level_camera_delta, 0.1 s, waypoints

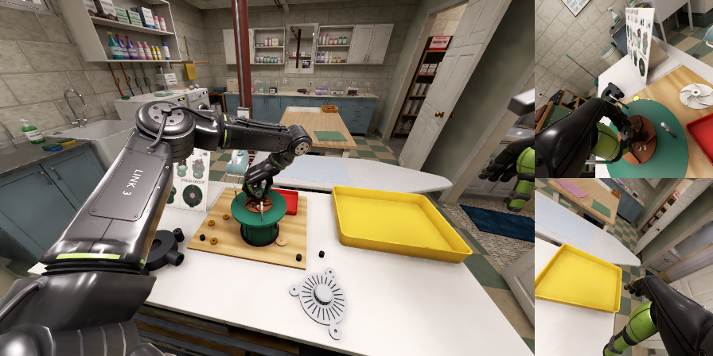R 469 216 290, 0 100 -1, 50 1 87, 96, tips 15 -12 123, 21 106 124, 4 106 125, -13 107 122, -28 104 102. L -29 367 465, -1 100 0, 100 1 -6, 18, tips 15 -30 124, 24 -63 125, 6 -63 124, -10 -42 56, -22 -42 51. Base. Camera 1423, 0 55 84, 100 0 0

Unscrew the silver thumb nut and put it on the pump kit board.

R499499500500500500500 L499498501500488500496t501501500i500499500m500499500r500501500l501501500 B500500500
